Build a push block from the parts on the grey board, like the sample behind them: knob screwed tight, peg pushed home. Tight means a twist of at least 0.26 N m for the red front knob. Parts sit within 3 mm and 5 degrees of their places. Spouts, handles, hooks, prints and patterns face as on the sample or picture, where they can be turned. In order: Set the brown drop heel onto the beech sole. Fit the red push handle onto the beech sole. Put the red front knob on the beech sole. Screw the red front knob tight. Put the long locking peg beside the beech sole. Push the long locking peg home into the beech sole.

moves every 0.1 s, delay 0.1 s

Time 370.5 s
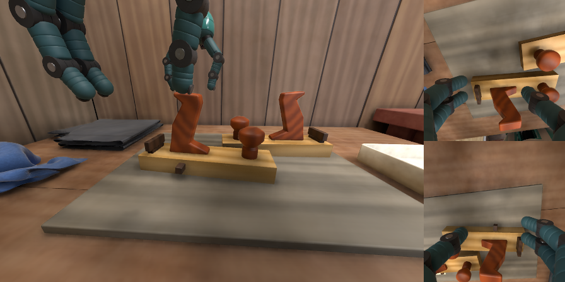C520 R482499285506599510401504515069t500457646i512543647m488543647e549446308 L489497339497598481595497469070t500544645i512457647m488457647e438451298 E495520

hold
hold
hold
hold
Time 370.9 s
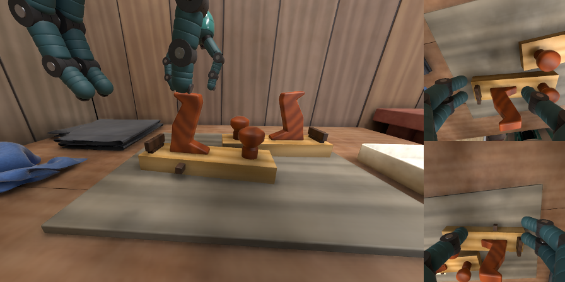C520 R482499285506599510401504515069t500457646i512543647m488543647e549446308 L489497339496598481595498469070t500544645i512457647m488457647e438451298 E495520

hold
hold
hold
hold
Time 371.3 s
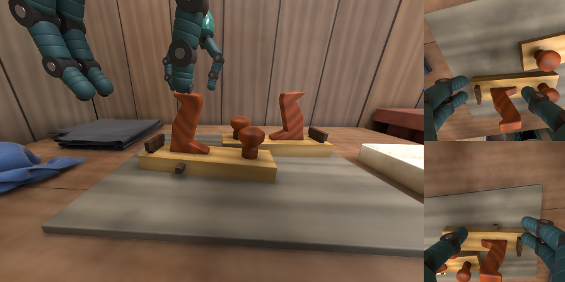C520 R482499285506599510401504515069t500457646i512543647m488543647e549446308 L489497339496598481595498469070t500544645i512457647m488457647e438451298 E495520

done
